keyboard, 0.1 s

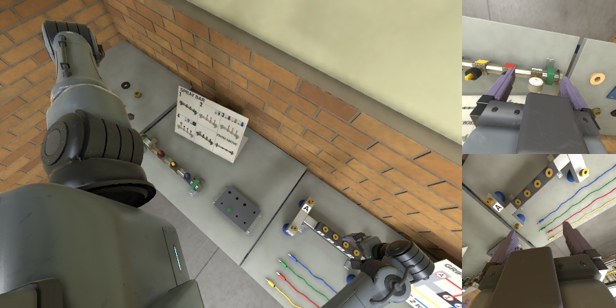R 429 735 -45, 0 100 0, 38 0 -92, 94. L -499 855 430, 0 100 0, -75 0 66, 94. Base. Camera 1046, 0 91 40, 100 0 0

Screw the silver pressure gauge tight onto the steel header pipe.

L> a4 s5
